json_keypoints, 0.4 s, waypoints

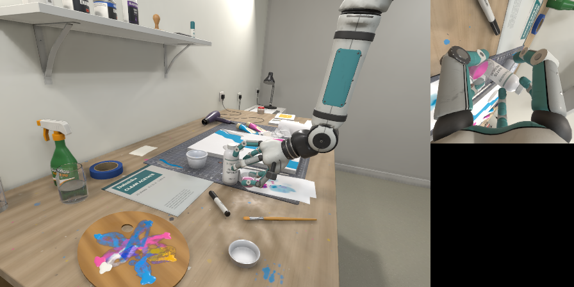R 584 -184 103, 83 -5 -56, 42 -61 67, 78, tips 0 -50 147, 42 -13 146, 26 36 147, -27 37 146, -46 -12 147. Camera 374 448 407, 42 -85 -33, -89 -45 4
{"arm": {"points": [484.3, -178.4, 170.6, 563.1, -153.9, 70.7, 604.1, -214.0, 136.3], "thumb": [0.0, -50.4, 147.0], "index": [42.2, -13.4, 146.3], "middle": [26.3, 36.5, 146.6], "ring": [-26.9, 36.6, 146.4], "little": [-46.2, -12.4, 146.9]}}

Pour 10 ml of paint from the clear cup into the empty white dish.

{"arm": {"points": [477.7, -145.5, 175.9, 547.5, -119.7, 70.4, 594.7, -176.6, 130.8], "thumb": [0.0, -48.2, 146.8], "index": [42.5, -13.3, 146.8], "middle": [25.7, 36.0, 146.6], "ring": [-26.0, 36.6, 146.4], "little": [-42.2, -15.0, 146.2]}}
